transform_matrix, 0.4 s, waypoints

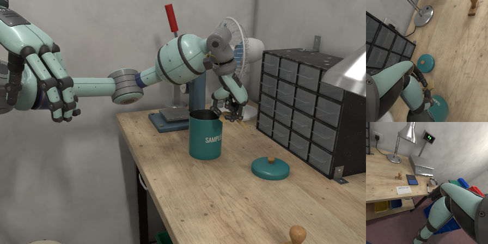R 379 67 344, 0 0 -100, 100 0 0, 96, tips 15 -12 123, 21 106 124, 4 106 125, -13 107 122. L 475 596 160, -44 8 -89, -88 -24 42, 3, tips 18 -33 106, 18 -58 108, 6 -45 63, -10 -43 56. Camera 767 -264 496, -40 84 -36, 90 43 0
right matrix: 0.000 1.000 -0.001 0.379 1.000 0.000 -0.002 0.067 -0.002 -0.001 -1.000 0.344; gripper: 0.096; thumb: 0.015 -0.012 0.123; index: 0.021 0.106 0.124; middle: 0.004 0.106 0.125; ring: -0.013 0.107 0.122
left matrix: 0.180 -0.877 -0.445 0.475 -0.968 -0.240 0.081 0.596 -0.177 0.416 -0.892 0.160; gripper: 0.003; thumb: 0.018 -0.033 0.106; index: 0.018 -0.058 0.108; middle: 0.006 -0.045 0.063; ring: -0.010 -0.043 0.056

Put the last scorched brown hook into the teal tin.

right matrix: 0.000 1.000 0.000 0.379 1.000 0.000 -0.002 0.067 -0.002 0.000 -1.000 0.345
left matrix: 0.333 -0.734 -0.592 0.408 -0.899 -0.437 0.035 0.643 -0.284 0.521 -0.805 0.201; gripper: 0.000; thumb: 0.018 -0.037 0.104; index: 0.020 -0.051 0.105
